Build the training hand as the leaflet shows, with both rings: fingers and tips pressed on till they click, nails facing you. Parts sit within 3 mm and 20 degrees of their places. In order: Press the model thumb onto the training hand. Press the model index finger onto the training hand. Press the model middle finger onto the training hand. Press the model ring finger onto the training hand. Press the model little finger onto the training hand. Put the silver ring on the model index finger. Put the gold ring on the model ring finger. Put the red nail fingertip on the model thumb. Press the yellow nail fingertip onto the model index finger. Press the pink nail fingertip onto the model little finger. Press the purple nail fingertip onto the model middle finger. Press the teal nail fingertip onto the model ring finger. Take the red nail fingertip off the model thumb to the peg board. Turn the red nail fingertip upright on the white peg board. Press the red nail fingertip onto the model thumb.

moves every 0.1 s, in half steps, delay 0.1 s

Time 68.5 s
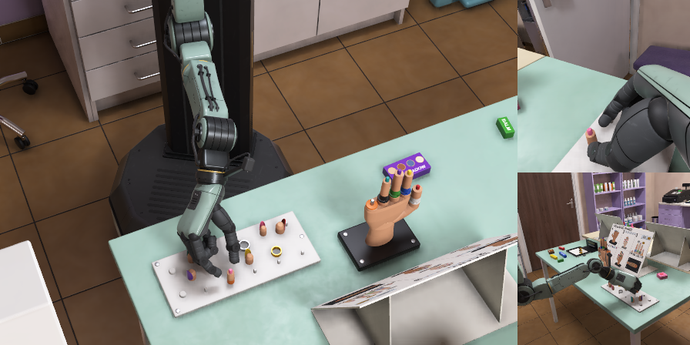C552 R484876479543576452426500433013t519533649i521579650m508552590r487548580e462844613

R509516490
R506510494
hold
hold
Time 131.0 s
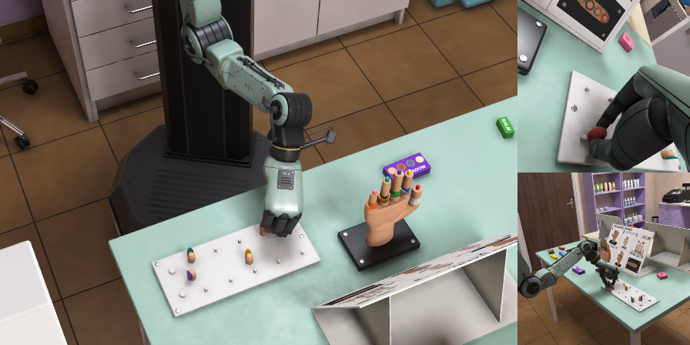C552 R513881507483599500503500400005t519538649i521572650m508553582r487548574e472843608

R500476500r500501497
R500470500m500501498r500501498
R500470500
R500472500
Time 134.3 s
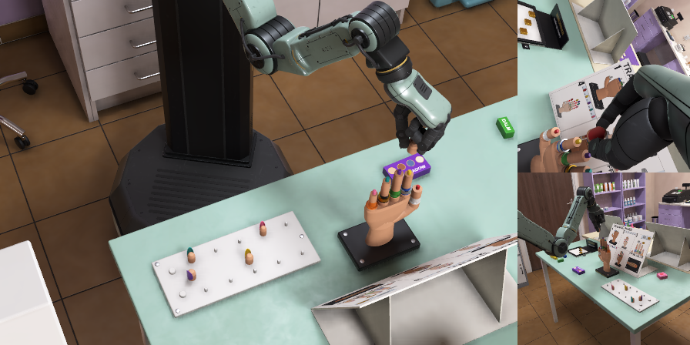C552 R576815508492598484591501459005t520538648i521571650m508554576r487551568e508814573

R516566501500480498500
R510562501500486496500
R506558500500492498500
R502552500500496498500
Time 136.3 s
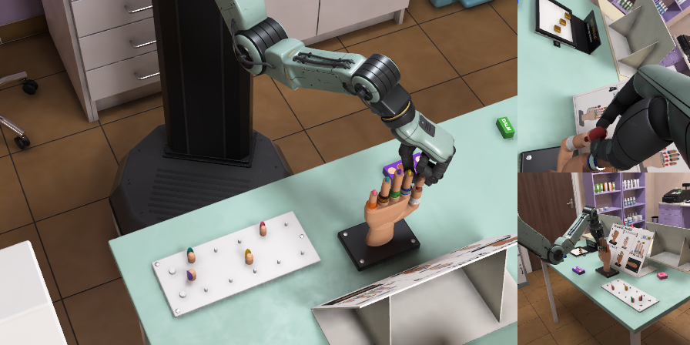C552 R582841508496598482597500477004t518539648i521571650m508554576r487551568e503821578

R498538492
hold
hold
R498534492t503513496i502484494
R498530492i502485495
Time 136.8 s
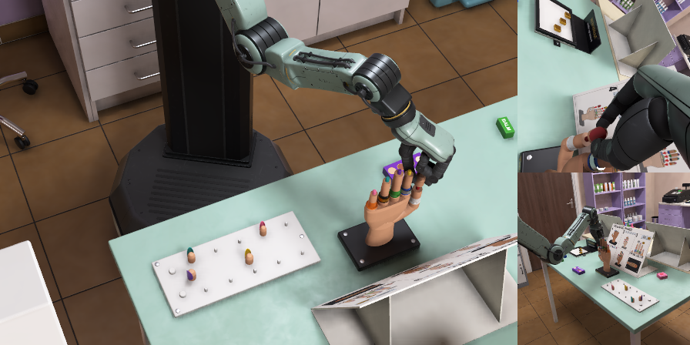C552 R582841509496598482597500476004t517539648i521572650m508554576r487551568e503821578

R498526492t503512497i502486495
R498524494
R498520494
R498516494t502512498i502487496
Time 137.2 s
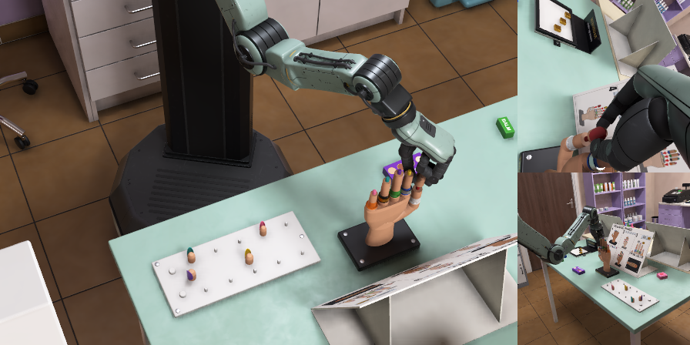C552 R582841508496598482597500476005t518539648i521571650m508554576r487551568e503821578

hold
hold
R496516496t502512497
hold
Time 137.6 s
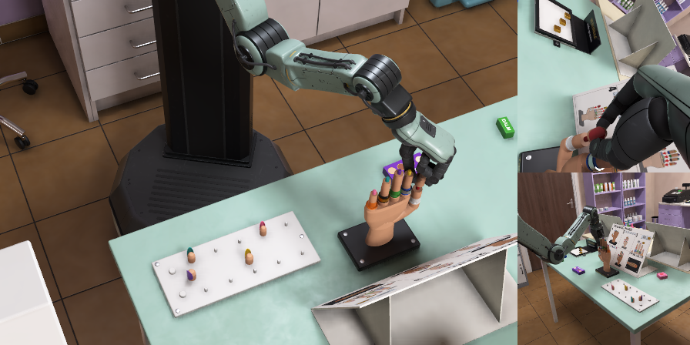C552 R582841508496598483597500477005t519539648i521572650m508554576r487551568e503820578

Rt502513496i503485495
R496520494t502514495i503483494
R496526494
R498528494t501514496
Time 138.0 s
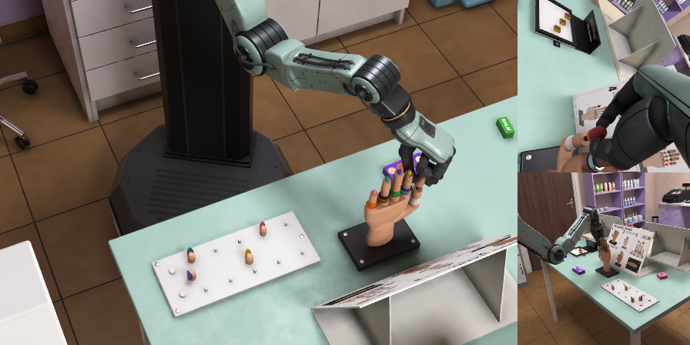C552 R582841508496598483597500477004t519539647i522572650m508554576r487551568e503821578

R498530494t502514496
R498534494
R498538494
R496540494
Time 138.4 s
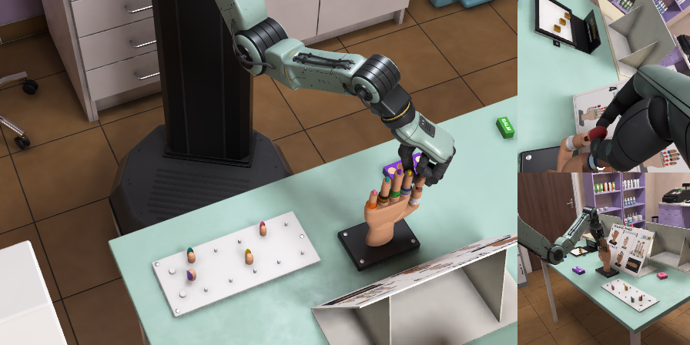C552 R582841508496598482597500477004t518539647i522572650m508554576r487551568e503821578

R496544492
R498544492
hold
hold
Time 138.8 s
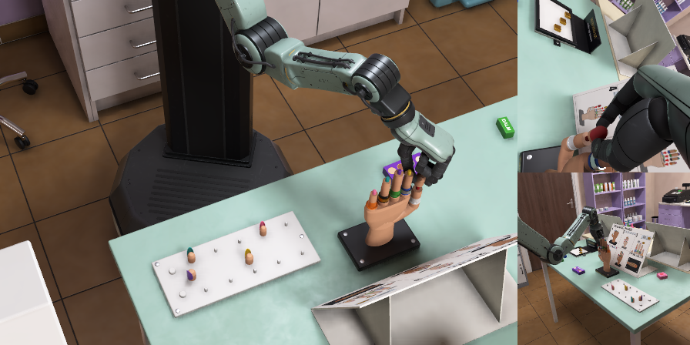C552 R582841509496598482597500476004t517540647i522572650m508554576r487551568e503821578

R499538490
R499534490t503512498i502484495
R498532492i502485495
R496528492t503511498
R496526492i503486495
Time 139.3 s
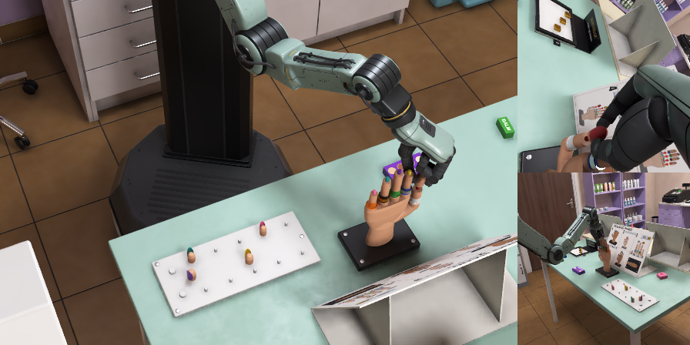C552 R582841508496598482597500476004t518539647i521572650m508554576r487551568e503821578

R496522492
R496522494
hold
Ri501486496
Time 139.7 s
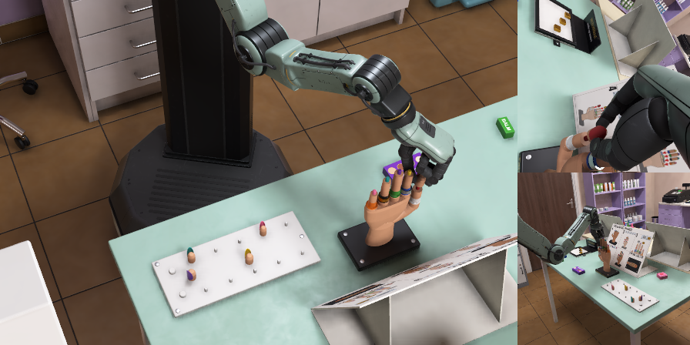C552 R582841508496598483597500477004t519539647i522572650m508554576r487551568e503821578

Rt502510498
Rt502512497i502484495
R496526494t502513497i503483494
R496530494502500498500t502514496
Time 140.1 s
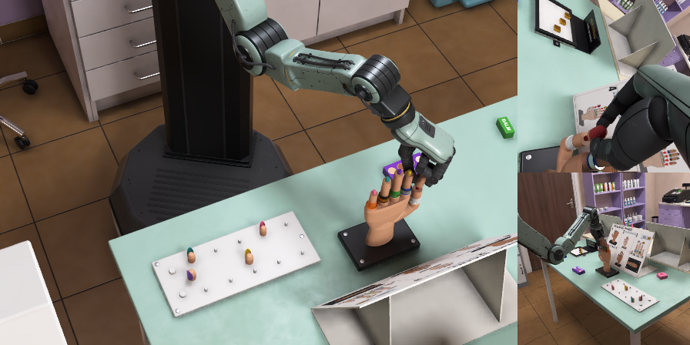C552 R582841508496598483597500477004t519540647i522572651m508554576r487551568e503821578

R496532494i502482494
R496536492502498498500
R496538492
R496542492
